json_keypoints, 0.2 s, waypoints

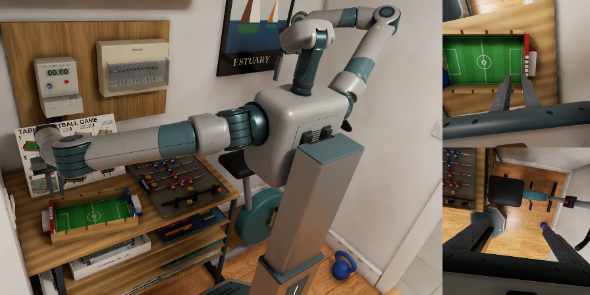R 461 -385 1377, 0 0 -100, 0 -100 0, 128. L 520 662 997, 1 0 -100, 4 100 0, 23. Base. Camera -569 806 1903, 65 -54 -53, -57 -81 14
{"right": {"points": [461.3, -385.5, 1497.0, 460.9, -311.5, 1377.0, 461.0, -459.5, 1377.0]}, "left": {"points": [519.6, 662.8, 1116.9, 521.2, 683.9, 996.8, 519.7, 641.0, 996.9]}, "base": [0.0, 0.0, 0.000]}

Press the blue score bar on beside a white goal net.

{"right": {"points": [461.7, -385.9, 1496.8, 461.5, -311.7, 1376.9, 461.6, -459.7, 1376.7]}, "left": {"points": [539.0, 530.7, 1111.9, 518.9, 567.1, 991.7, 559.2, 492.8, 992.2]}, "base": [-0.2, 0.0, 0.000]}
